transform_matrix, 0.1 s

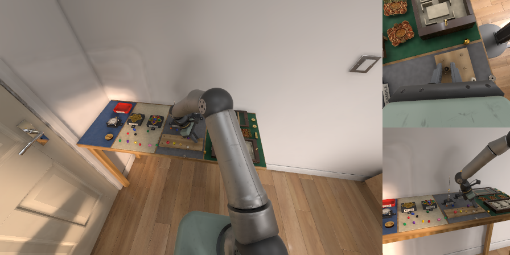R 537 209 27, -8 -50 -86, -99 16 0, 21. Camera 9 161 742, 65 10 -76, 15 -99 0
matrix: -0.135 -0.988 -0.078 0.537 -0.851 0.156 -0.501 0.209 0.507 -0.001 -0.862 0.027; gripper: 0.021

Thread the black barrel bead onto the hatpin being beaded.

matrix: -0.136 -0.988 -0.078 0.536 -0.852 0.157 -0.500 0.210 0.506 -0.001 -0.862 0.027; gripper: 0.009
